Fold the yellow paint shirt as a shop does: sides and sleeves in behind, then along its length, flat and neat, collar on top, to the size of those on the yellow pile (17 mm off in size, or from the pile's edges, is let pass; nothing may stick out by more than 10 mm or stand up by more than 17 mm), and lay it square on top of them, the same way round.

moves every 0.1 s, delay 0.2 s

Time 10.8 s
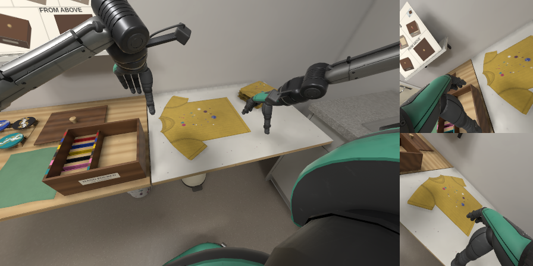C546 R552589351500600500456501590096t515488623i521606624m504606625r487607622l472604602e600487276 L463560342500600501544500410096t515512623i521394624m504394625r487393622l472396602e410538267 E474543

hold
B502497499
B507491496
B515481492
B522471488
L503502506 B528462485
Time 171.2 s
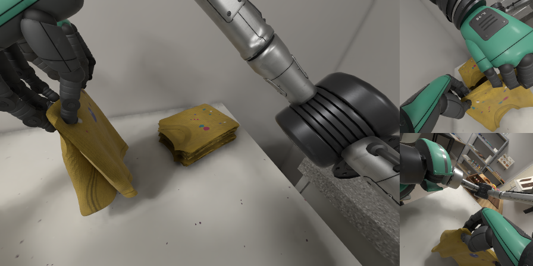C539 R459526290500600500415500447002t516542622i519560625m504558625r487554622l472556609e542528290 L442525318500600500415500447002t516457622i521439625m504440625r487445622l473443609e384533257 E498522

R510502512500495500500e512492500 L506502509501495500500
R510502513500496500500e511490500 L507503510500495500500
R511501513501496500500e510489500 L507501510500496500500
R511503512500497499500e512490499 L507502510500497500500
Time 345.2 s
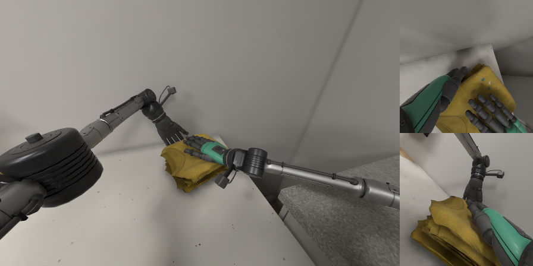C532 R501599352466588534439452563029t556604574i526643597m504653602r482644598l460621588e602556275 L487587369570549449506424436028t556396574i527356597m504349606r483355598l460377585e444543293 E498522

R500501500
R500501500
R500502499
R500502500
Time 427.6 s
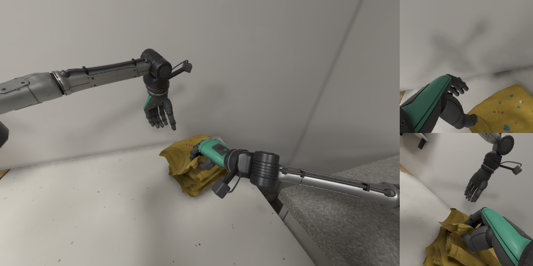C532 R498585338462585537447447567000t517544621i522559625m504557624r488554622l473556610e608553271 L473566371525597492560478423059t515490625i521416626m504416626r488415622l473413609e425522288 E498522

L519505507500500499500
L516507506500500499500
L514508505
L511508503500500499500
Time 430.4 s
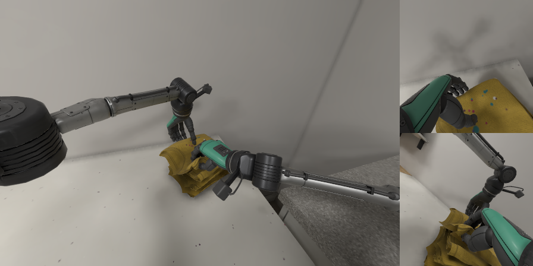C532 R499585337462585537448447567000t517544621i522559625m504557624r488554622l473556610e609554269 L489584373528595489560474424059t515490625i521416626m504416626r488415622l473413609e435530292 E498522

R501499498 L502500496
R501499498 L502499497
R501499499 L503499497
R501500499
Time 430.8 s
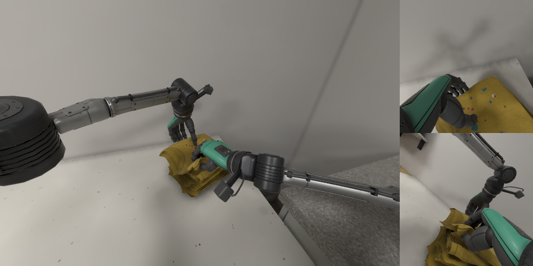C532 R499585336462585537448447567000t517544621i522559625m504557624r488554622l473556610e609554269 L490584371528595489560474424059t515490625i521416626m504416626r488415622l473413609e435530292 E498522

R501500499 L502500498
hold
R500499499
hold
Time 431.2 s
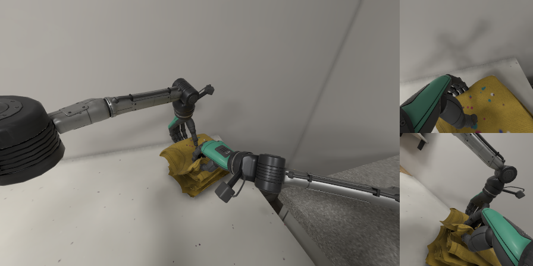C532 R499585336462585537448447567000t517544621i522559625m504557624r488554622l473556610e609553269 L491584370528595489559474424059t515490625i521416626m504416626r488415622l473413609e435530292 E498522

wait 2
R501501500503499501500
R501501500506499503500
R501502499507500505500
R501502498507500506500e503513491
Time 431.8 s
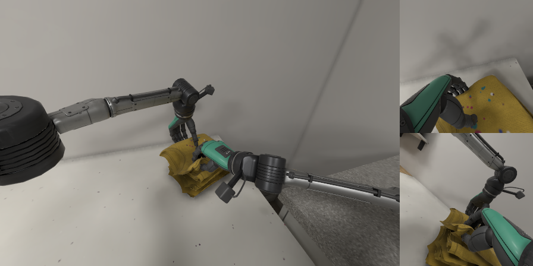C532 R500585336460582540448444565000t517544621i522559625m504557624r488554622l473556610e610555267 L491584370528595489560474424059t515490625i521416626m504416626r488415622l473413609e435530292 E498522

R501503498507500505500
R500502499506500504500
R500499499501500501500t500506498i499492498m500498500r500502500l500502500
R500497499496500497500t499495501i499498499m500502500r500505500l500506500
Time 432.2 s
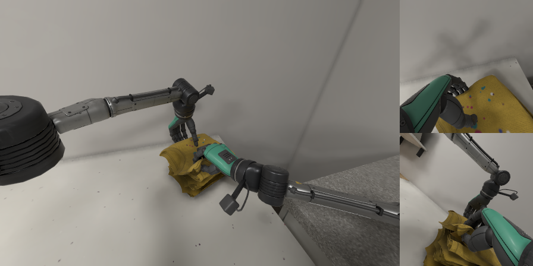C532 R500585335455576547452435559000t517545621i522559625m504557624r488554622l473556610e611560264 L491584370528595489560474424059t515490625i521416626m504416626r488415622l473413609e435530292 E498522

R500496498493500495500t498487503i499503500m500505501r500508500
R501497498492500494500i500502500m500503501r500506500l500506500
R502498497493500495500t499487502i500507501m500506501r500508500l500507500
R502498497495500495500t500495501i500503500m500503500r500503500l500504500
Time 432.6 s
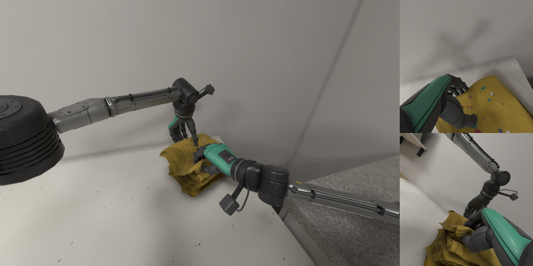C532 R500585335458580543450440563009t515536623i521560625m504561625r488560622l473561610e611555266 L491584370528595489560474424059t515490625i521416626m504416626r488415622l473413609e435530292 E498522

R502499497496500497500t500493500i500507500m500507500r500507500l500507500
R502498498497500498500t500499500i500502500m500502500r500501500l500502500
R502499497498500498500t500495500i500506500m500506500r500506500l500506500
R502499497499500498500t500498500i500502500m500502500r500502500l500502500
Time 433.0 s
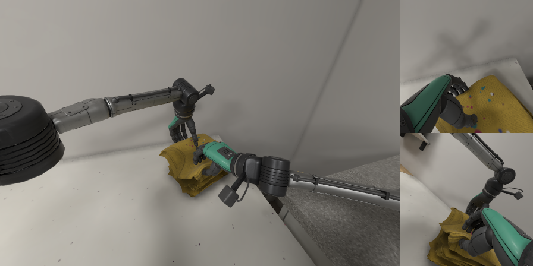C532 R501585334462585537447448567025t515527624i521567625m504567625r488567622l473569610e611551267 L491584370528595489560474424059t515490625i521416626m504416626r488415622l473413609e435530292 E498522

R502499497499500499500t500493500i500507500m500507500r500507500l500507500
R502499497499500499500t500498500i500501500m500501500r500501500l500502500
R502499497498500499500t501494500i500506500m500506500r500506500l500506500
R502499497498500499500t501498500i500502500m500501500r500502500l500502500
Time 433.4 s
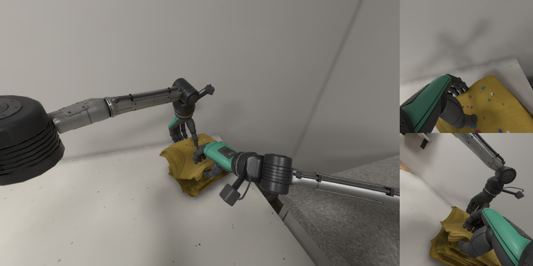C532 R502584332464587535446450568035t514522624i521572625m504572626r488573622l473574610e611550267 L491584370528595489560474424059t515490625i521416626m504416626r488415622l473413609e435530292 E498522

R503499497498500498500t500493500i500507500m500507500r500507500l500507499
R502499497t500493500i500506500m500506500r500506500l500506499
R501499498499500499500
Rl500502500
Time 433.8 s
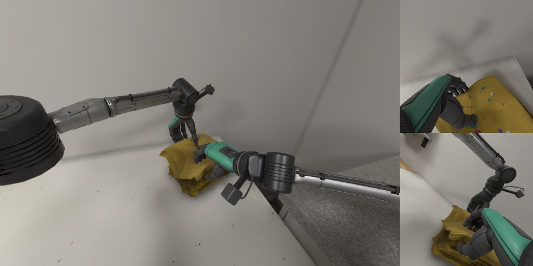C532 R503584331466588533445453569048t515515625i521579625m504579626r488579622l472581609e612549267 L491584370528595489560474424059t515490625i521416626m504416626r488415622l473413609e435530292 E498522

hold
hold
R501495498 L497499503
R503490496 L495498506500499500500
R504488495499500500500 L494496506
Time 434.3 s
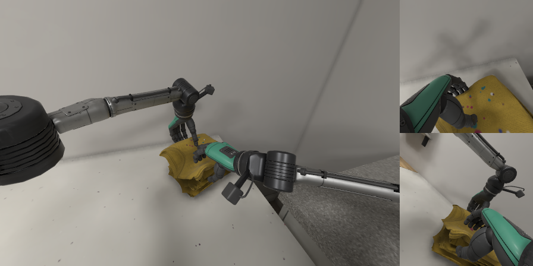C532 R503584331466589532445454569053t515513624i521581625m504581626r488581622l472583609e612548266 L491584370528595489559474424059t515490625i521416626m504416626r488415622l473413609e435530292 E498522

R505488494498500499500 L496494505
R506488494497500498500 L497489504
R508488494496500497500 L498484503
R510489495496500497500e505486494 L498482502
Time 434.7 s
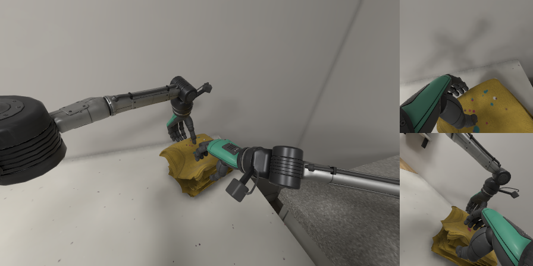C532 R505579328467590530444456570053t515513624i521581625m504581626r488581622l472583609e614545265 L488581373528595489560474425059t515490625i521416626m504416626r488415622l473413609e436529292 E498522

R512490496496500497500 L498484501
R513492496496500497500 L497486499499500499500
R515495496496500497500 L495489498498500499500
R516495497497500497500 L492490497498500499500
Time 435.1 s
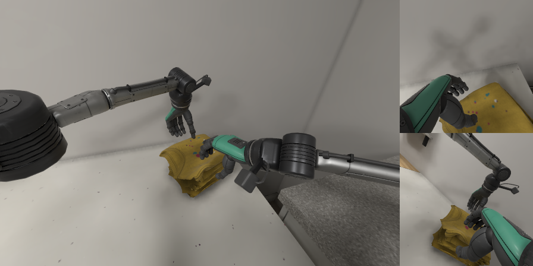C532 R510576327471593525443463573053t515513624i521581625m504581626r488581622l472583609e616541262 L488575374529595489560473425059t515490625i521416626m504416626r488415622l473413609e436527292 E498522

R517495498497500497500 L491491495498500499500
R517495498497500498500 L489491494498500499500
R518496498497500498500 L487492493498500499500
R519497499497500498500 L486494493498501499500
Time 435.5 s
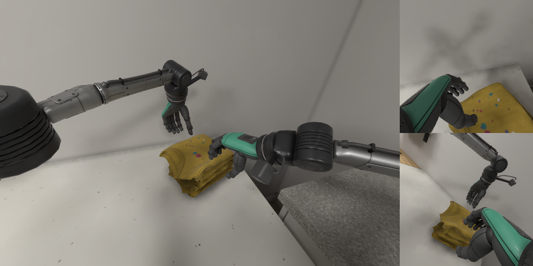C532 R517574325475595521441468574053t515513624i521581625m504581626r488581622l472583609e619539257 L484571372530594486560470425059t515490625i521416626m504416626r488415622l473413609e433526291 E498522

R518498500497500497500 L486495493498501499500e485495496
R517499501497500498500 L487496493498500499500
R516499501498500498500 L487497492498500499500
R515499501498500498500 L488498493
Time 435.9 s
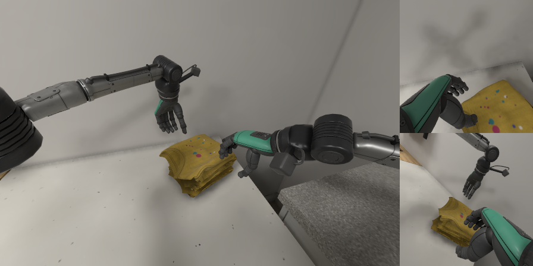C532 R524573325478596517440473576053t515513624i521581625m504581626r488581622l472583609e621538252 L479569369531594484559468426059t515490625i521416626m504416626r488415622l473413609e426524289 E498522

R512499501 L490499494499500500500
R507499500 L494500496499500500500
hold
hold
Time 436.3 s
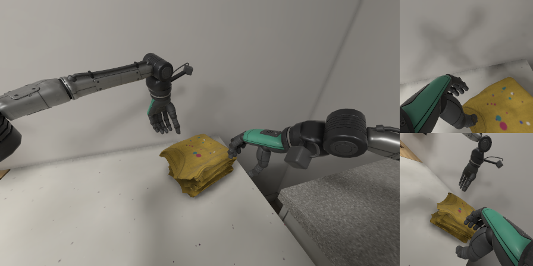C532 R529573325479597515440475576053t515513624i521581625m504581626r488581622l472583609e622538249 L475569367532593482559466426059t515490625i521416626m504416626r488415622l473413609e422524288 E498522

hold
R495500500499500499500t500506500i500494500m500494500r500494500l500494500
R490500500498500499500t500512500i500489500m500488500r500489500l500488500
R485500500497500498500t500512500i500488500m500488500r500488500l500487500
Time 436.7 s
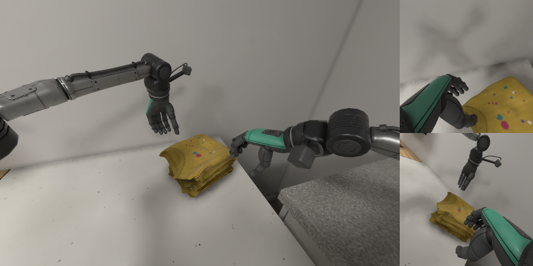C532 R529573325480597515440476576050t515514625i521579625m504579626r488580622l472582609e622538250 L474569367532593482558466426059t515490625i521416626m504416626r488415622l473413609e422524288 E498522

R482500501497500498500t500510500i500495500m500494500r500494500l500495500
R480500501498500498500t500503500i500495500m500495500r500495500l500496500e489494521
R480501501498500498500t500503500
R480501501497500497500t500505499i500496499m500497499
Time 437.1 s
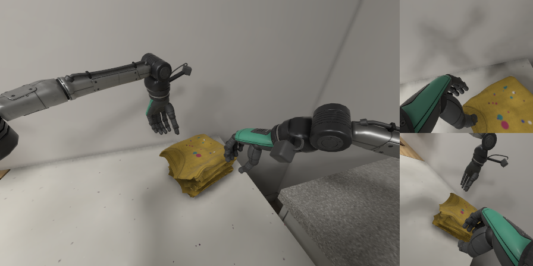C532 R522573325482598511439481577027t515526625i521568626m504568626r488569622l472570609e618537258 L475569367532593482558466426059t515490625i521416626m504416626r488415622l473413609e422524288 E498522

R479502502496500497500t500502500i500499500m500499500
R479502503496500497500
R480503504497500497500
R482504504497500497500
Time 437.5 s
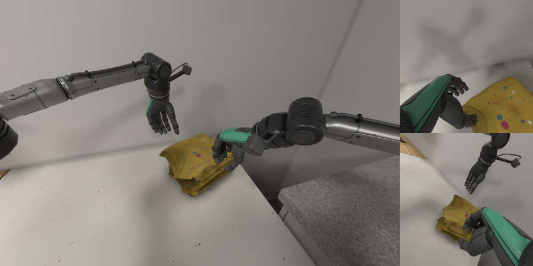C532 R513574326487599505438488578022t515529625i521566625m504565626r488566622l472568609e612535267 L475569366532593482558466426059t515490625i521416626m504416626r488415622l473413609e422524288 E498522

R484504504497500498500
R486506504497500498500
R488508504
R490510504499500499500
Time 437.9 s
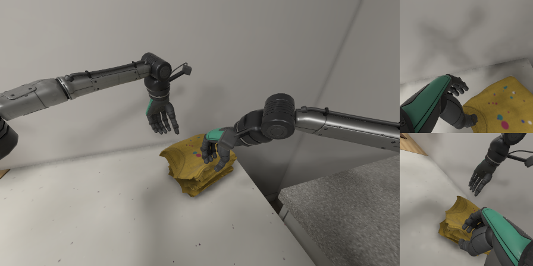C532 R507576328490599501438493578022t515528625i521566626m504565626r488566622l472568609e606535274 L475569366532593482558466426059t515490625i521416626m504416626r488415622l473413609e422524288 E498522

R493509504499501499500
R496505502499500499500 L500499500
hold
R500500500500500500500
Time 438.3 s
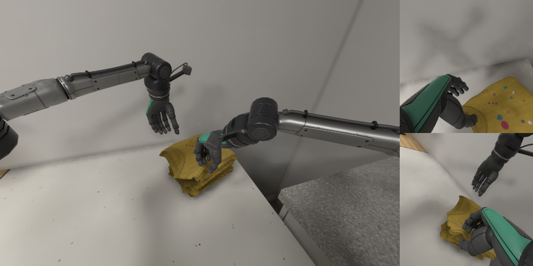C532 R504579329492600499438495578022t515528625i521566626m504565626r488566622l472568609e603535278 L474569367532593482558466426059t515490625i521416626m504416626r488415622l473413609e422524288 E498522

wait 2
R499501499
R499504499
R499506499
R499506500
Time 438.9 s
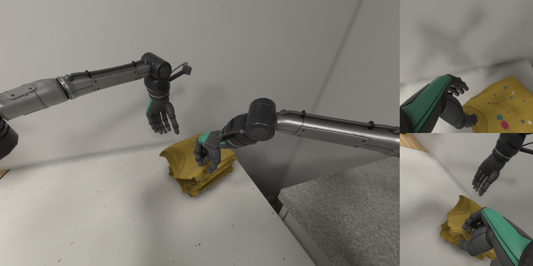C532 R504580329492600499438495578022t515528625i521566626m504565626r488566622l472568609e602536278 L475569367532593482558466426059t515490625i521416626m504416626r488415622l473413609e422524288 E498522

R500505500
R500506500
R500506499
R500506499e500499500
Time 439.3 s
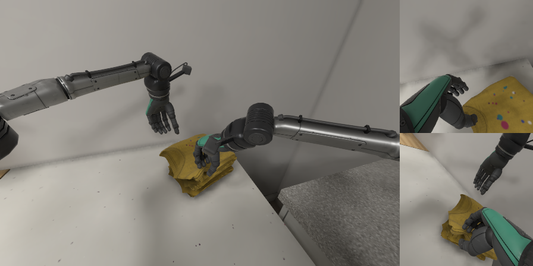C532 R504582329492600499438495578022t515528625i521566626m504565626r488566622l472568609e602537278 L475569367532593482558466426059t515490625i521416626m504416626r488415622l473413609e422524288 E498522

R500505500
R500505500
R500506500
R500506499
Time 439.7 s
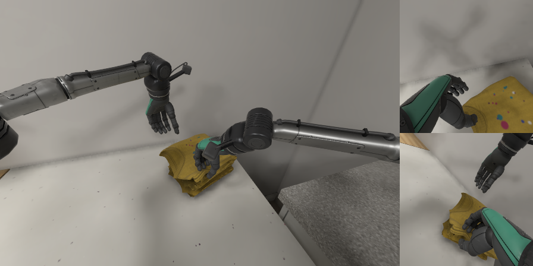C532 R504585329491600499438495579022t515528625i521566626m504565626r488566622l472568609e602537278 L475568366532593482558466426059t515490625i521416626m504416626r488415622l473413609e422524288 E498522

R500505500
R500504500
R500504500
R500504500
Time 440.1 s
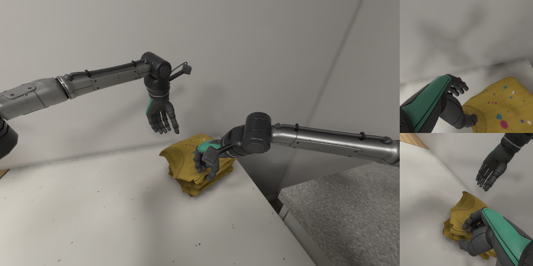C532 R504587329491600499438495578022t515528625i521566626m504565626r488566622l472568609e602538278 L475568366532593482558466426059t515490625i521416626m504416626r488415622l473413609e422524288 E498522

R500503500
R500503500
R500502499
R500502499
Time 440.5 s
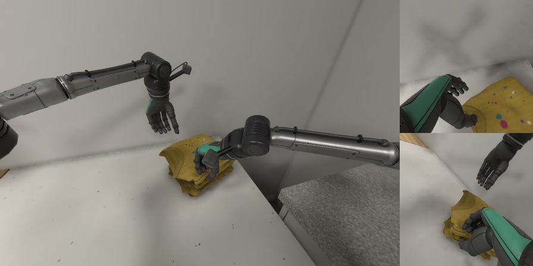C532 R504588329491600499438495578022t515528625i521566626m504565626r488566622l472568609e602539278 L475568366532593482558466426059t515490625i521416626m504416626r488415622l473413609e422524288 E498522

R500502500
R500502500
hold
hold
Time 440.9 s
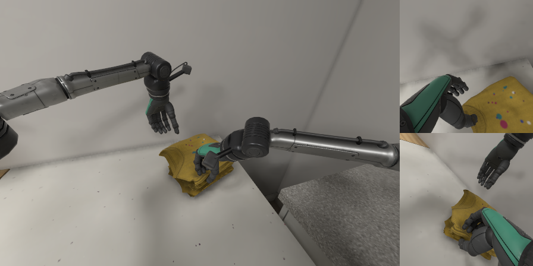C532 R504589329491600499438495578022t515528625i521566625m504565626r488566622l472568609e602539278 L475568366532593482558466426059t515490625i521416626m504416626r488415622l473413609e422524288 E498522

R500497499502501501500
R499494498504500503500t500498500i500502500m500503500r500502500l500502500
R499492498506500505500
R500492499508500506500
